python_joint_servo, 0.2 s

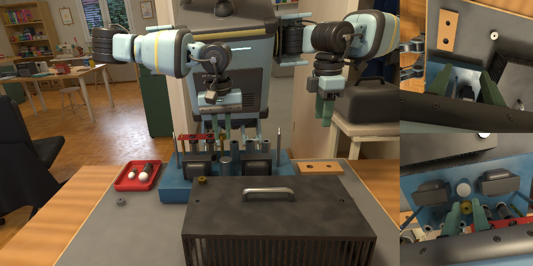R joints 127 16 -100 99 99 -81 -101, 458 -15 390, 1 1 -100, 5 -100 -1, 20. L joints 118 58 -85 122 94 -95 -27, 423 257 412, 0 0 -100, 100 -1 0, 50. Torso joints 413. Base. Camera 1102 20 691, -90 -14 -41, -11 99 -9
right.servo_j([2.221, 0.274, -1.753, 1.736, 1.732, -1.408, -1.763])
right.gripper.move(0.020)
left.servo_j([2.056, 1.017, -1.486, 2.130, 1.644, -1.654, -0.464])
left.gripper.move(0.050)
torso.move(0.413)
base.move(0.000, 0.000, 0.000)

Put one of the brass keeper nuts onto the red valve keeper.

right.servo_j([2.234, 0.306, -1.722, 1.868, 1.740, -1.426, -2.140])
right.gripper.move(0.000)
left.servo_j([2.054, 1.093, -1.487, 2.083, 1.631, -1.660, -0.586])
torso.move(0.412)
